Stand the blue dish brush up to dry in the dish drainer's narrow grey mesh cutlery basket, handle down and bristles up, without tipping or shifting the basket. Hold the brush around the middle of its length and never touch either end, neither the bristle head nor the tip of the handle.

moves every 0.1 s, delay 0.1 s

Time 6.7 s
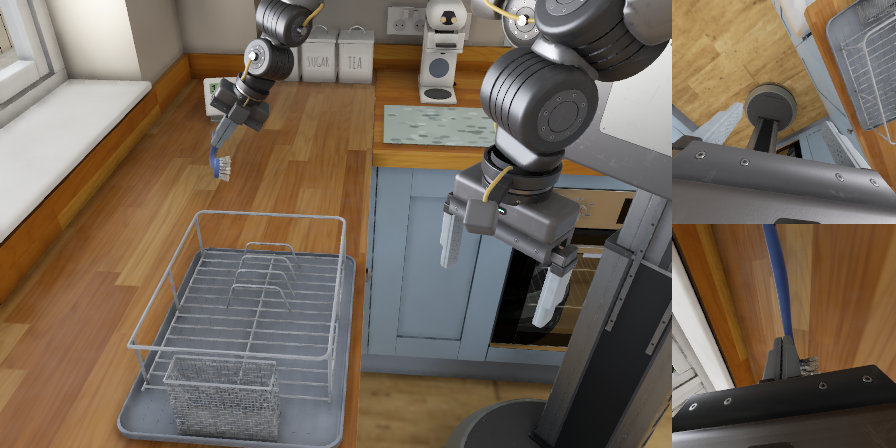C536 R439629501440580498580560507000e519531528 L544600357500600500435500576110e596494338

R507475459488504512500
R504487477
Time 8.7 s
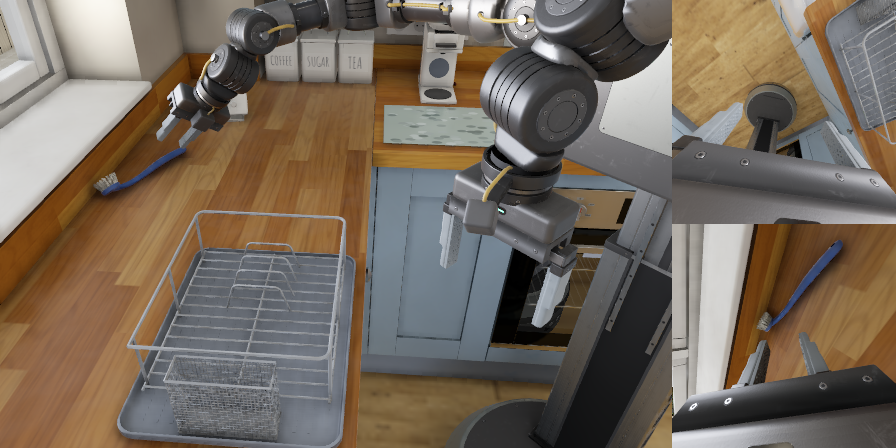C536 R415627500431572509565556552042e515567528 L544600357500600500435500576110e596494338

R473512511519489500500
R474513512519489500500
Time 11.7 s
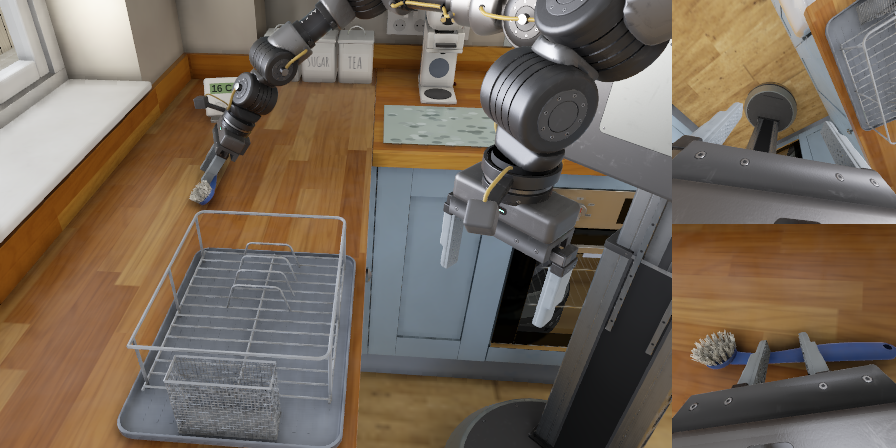C536 R432651507447583484470499595042e517552530 L544600357500600500435500576110e596494338

R535501513503482491500
R532501513504484493500
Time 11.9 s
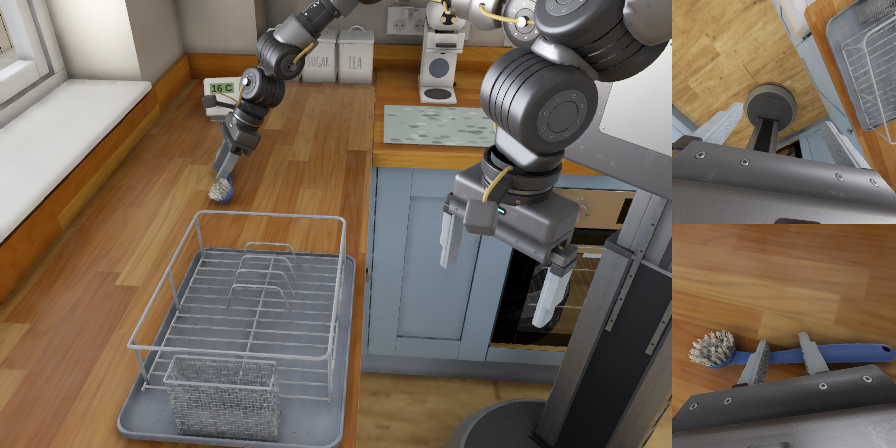C536 R438652508452585480462500592042e517549530 L544600357500600500435500576110e596494338

R527500513503486494500
R520500510503490495500
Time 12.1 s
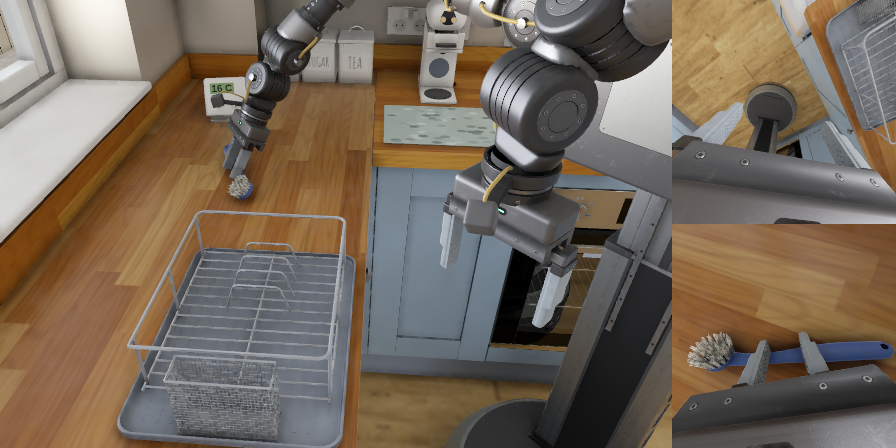C536 R444652511459588477452500588042e517544530 L544600357500600500435500576110e596494338

R512498507502493497500
R505491502501496499500
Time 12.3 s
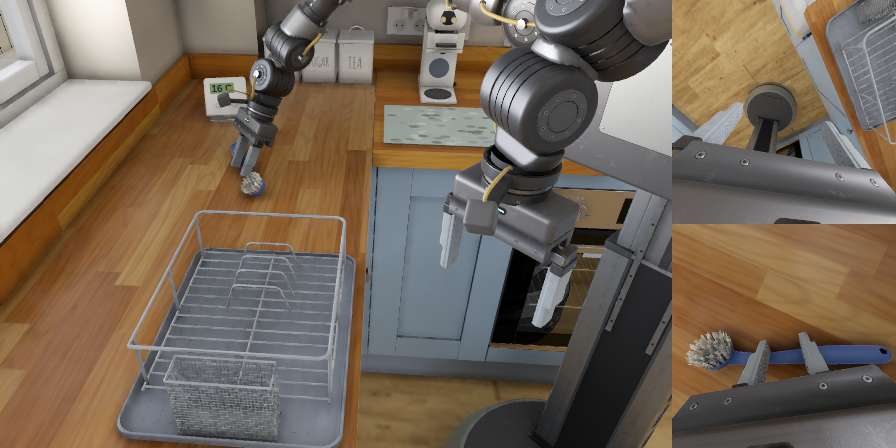C536 R448652513463590476445500584042e517542530 L544600357500600500435500576110e596494338

R500481499
R497470498
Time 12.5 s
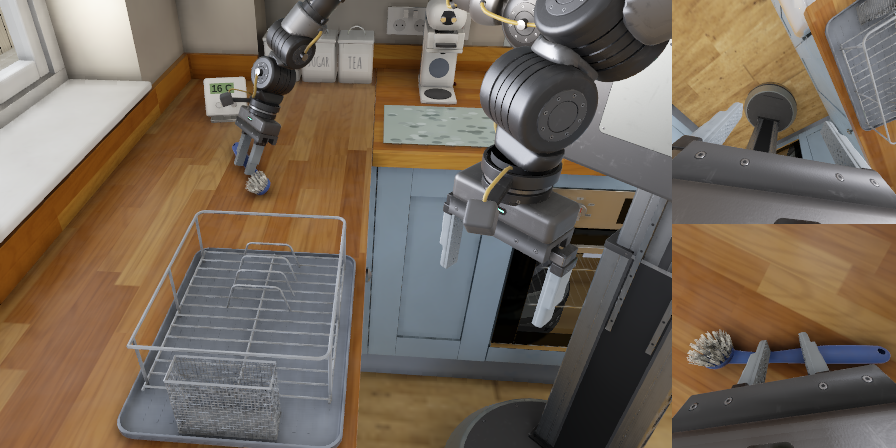C536 R449650514465590476442500582042e517538529 L544600357500600500435500576110e596494338

R498467499
R500472499
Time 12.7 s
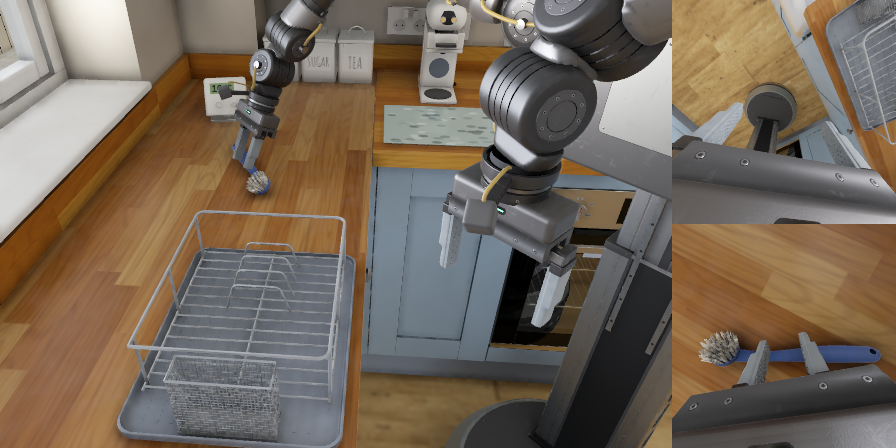C536 R449644513465590476442500582042e518533528 L544600357500600500435500576110e596494338

R501481499500500499500
R500490500
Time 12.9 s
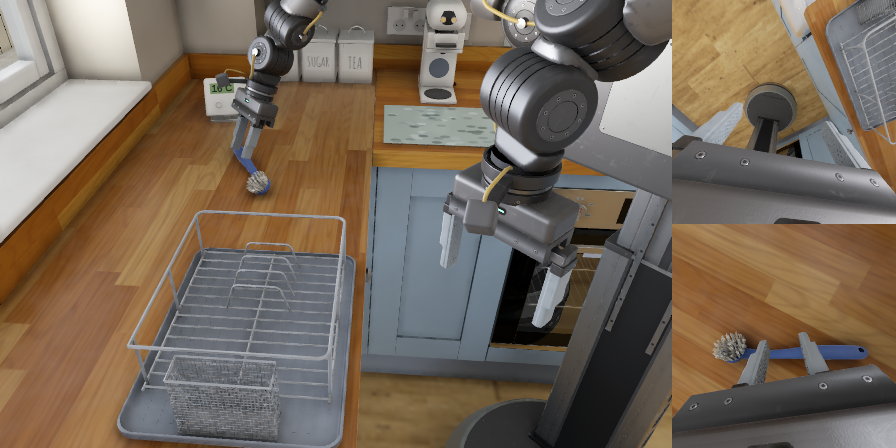C536 R449640513465590476442499582042e518531528 L544600357500600500435500576110e596494338

hold
hold
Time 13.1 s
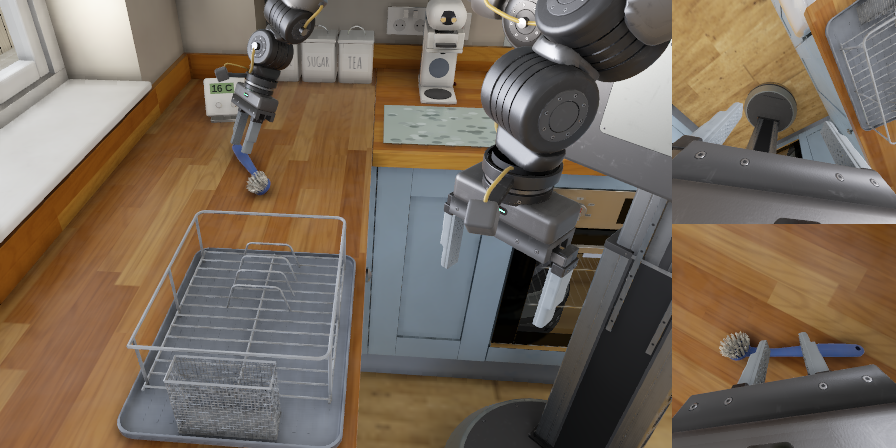C536 R449637513466591476442500582042e519529528 L544600357500600500435500576110e596494338

hold
R501500499
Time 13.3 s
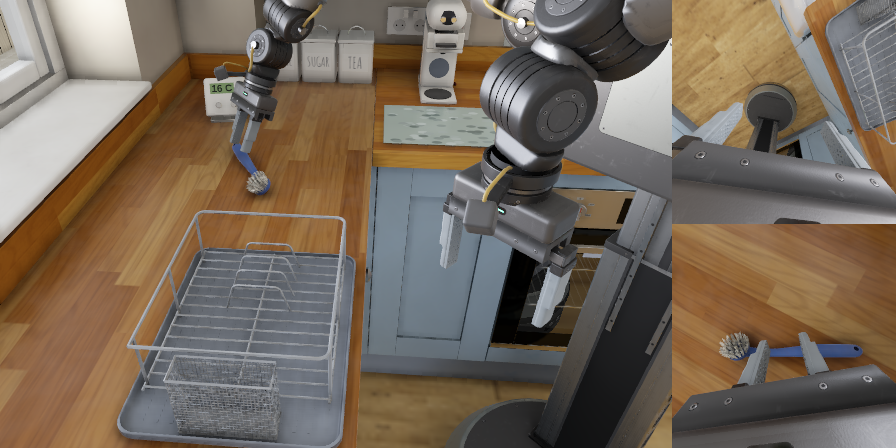C536 R449638513466591476442500582042e519529528 L544600357500600500435500576110e596494338

R501500499501498500513
R501499499503495500500
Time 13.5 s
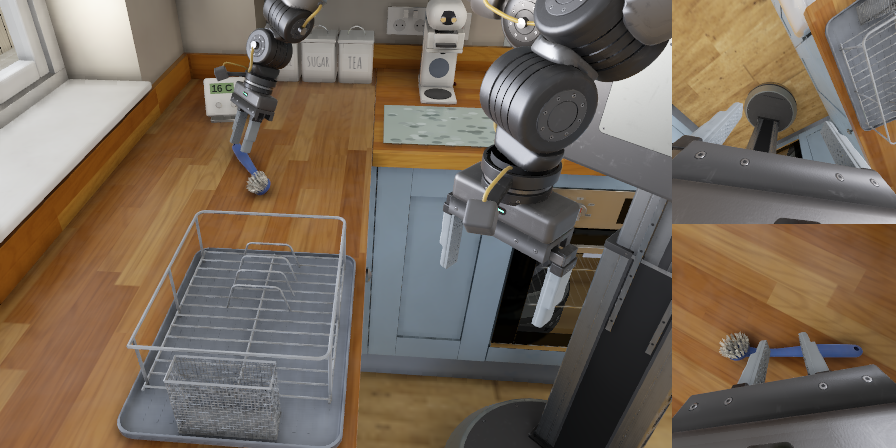C536 R449638513466591476442500582042e519529528 L544600357500600500435500576110e596494338

R502499499505492499500
R503498499507488499500
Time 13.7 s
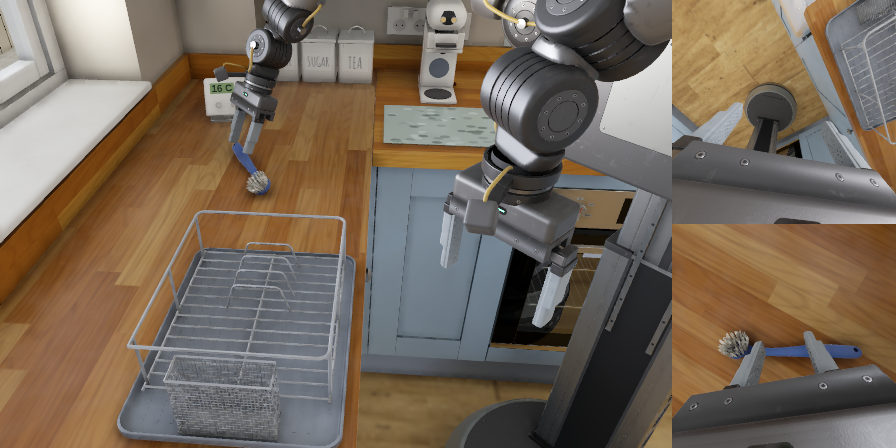C536 R449637513467592477438498578055e518528527 L544600357500600500435500576110e596494338

R503499498509485498500
R503498498510483498500
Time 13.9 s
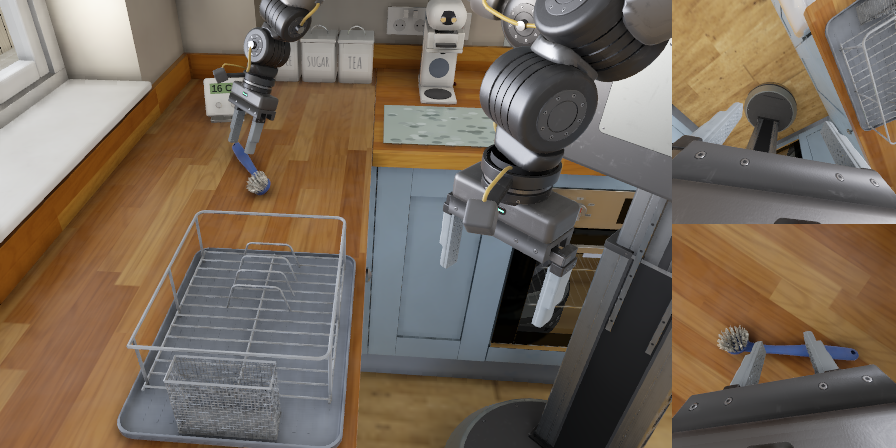C536 R450637513470593479431494572055e517527525 L544600357500600500435500576110e596494338

R503498498511483498500
R504498498511482498500
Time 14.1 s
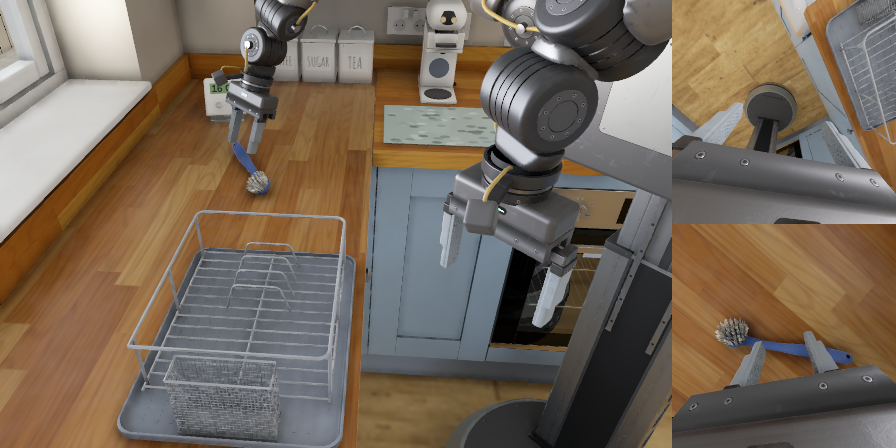C536 R450637513474595482423490563055e515526522 L544600357500600500435500576110e596494338

R505499499511482497500
R504498499510482497500
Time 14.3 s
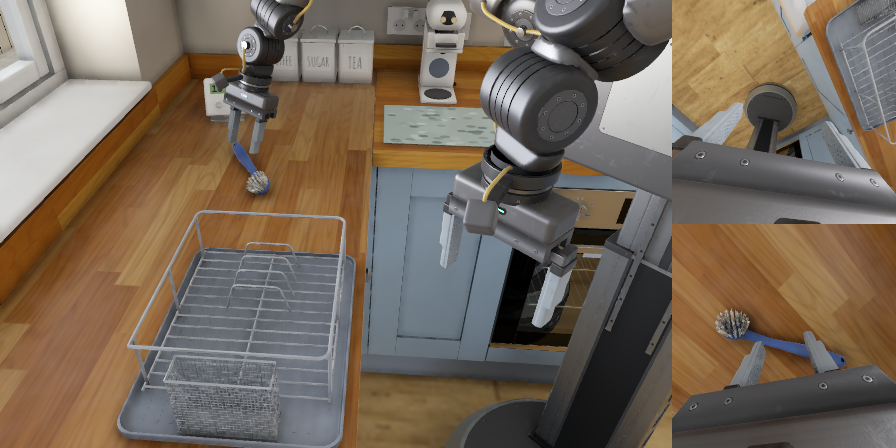C536 R451637512477596487416487553055e513524519 L544600357500600500435500576110e596494338

R504498499510482497500
R503498498510482498500
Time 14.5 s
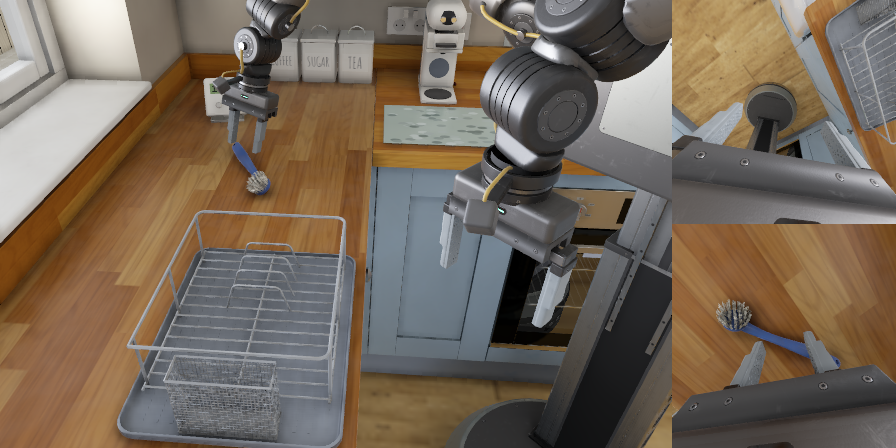C536 R452636512481598490410486541055e511522516 L544600357500600500435500576110e596494338

R504499499511482498500
R504498499511483498500
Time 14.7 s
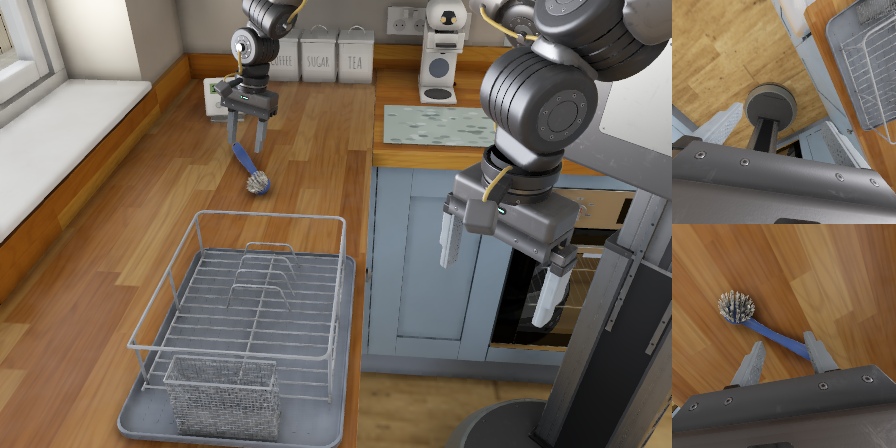C536 R452636512483598495406485529055e509521512 L544600357500600500435500576110e596494338

R504498499511482497500
R504498499511482497500
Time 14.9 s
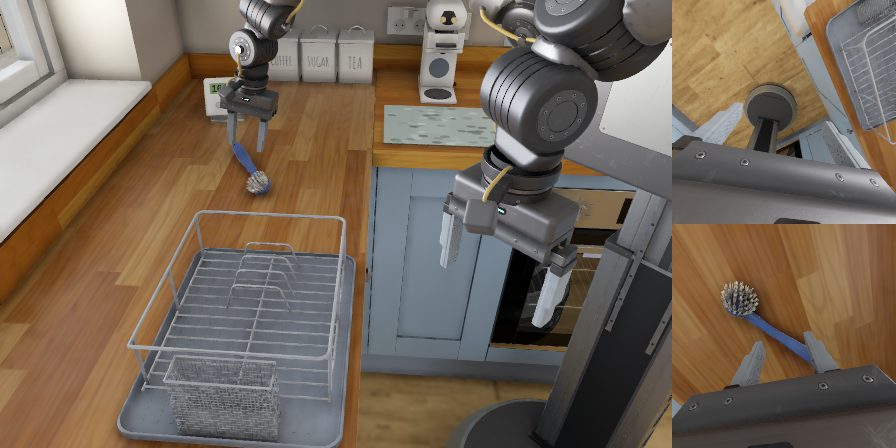C536 R453636512485599500403485517055e507519508 L544600357500600500435500576110e596494338

R503499500511482497500
R504499500510483497500
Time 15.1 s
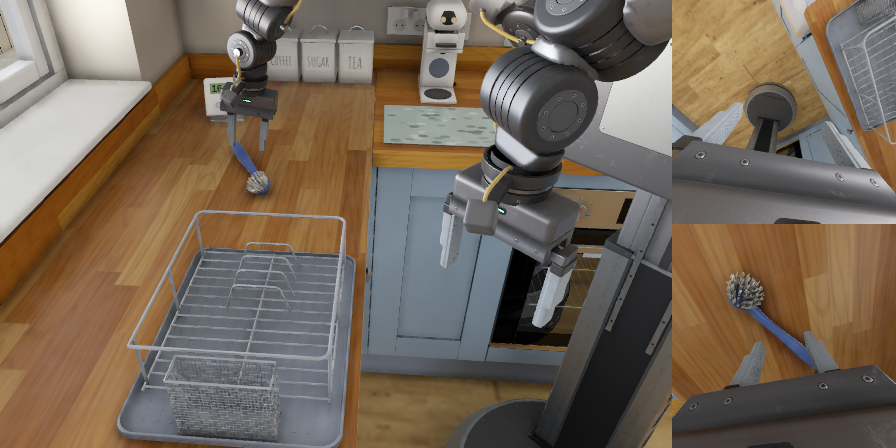C536 R454636512486599506401486504055e505518503 L544600357500600500435500576110e596494338

R504499500510482497500
R504498499510482498500
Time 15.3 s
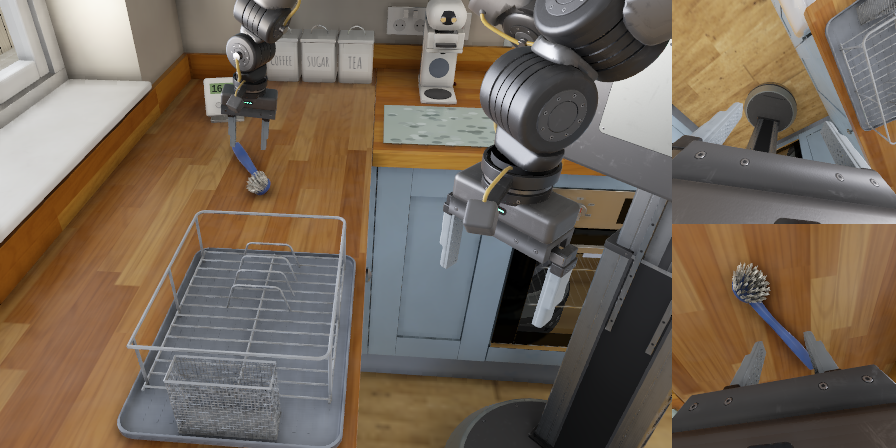C536 R454636512487599511401488491055e503517499 L544600357500600500435500576110e596494338

R503499499511482498500
R504499499511482497500
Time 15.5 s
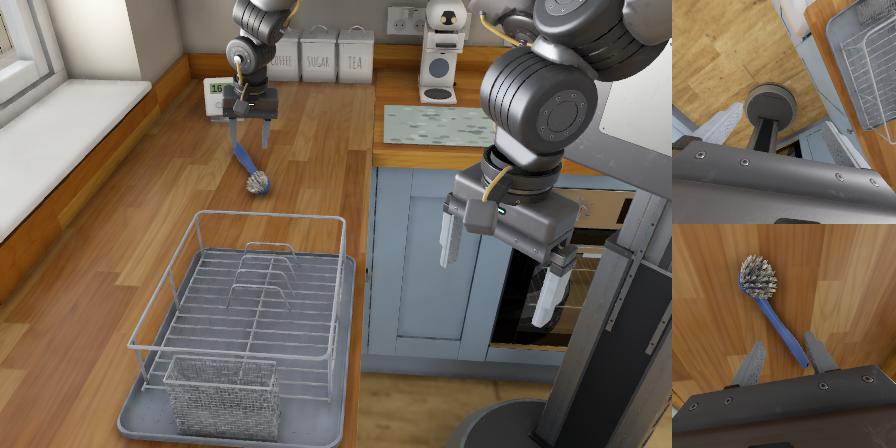C536 R455636512487598516403491479055e502516495 L544600357500600500435500576110e596494338

R503499500510483497500
R503499500509485497500
